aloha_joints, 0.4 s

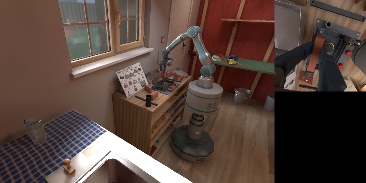R joints -47 26 110 1 44 -92, 372 370 152, -1 1 -100, -66 -75 0, 21. Torso joints 170. Base. Camera -1338 847 822, 87 -7 -48, -8 -100 1
[-0.821, 0.449, 1.925, 0.012, 0.763, -1.606, 0.24, 0.170, 0.000, 0.000, 0.000]

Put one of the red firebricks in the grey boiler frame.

[-0.820, 0.458, 1.931, 0.012, 0.744, -1.607, 0.00, 0.170, 0.000, 0.000, 0.000]
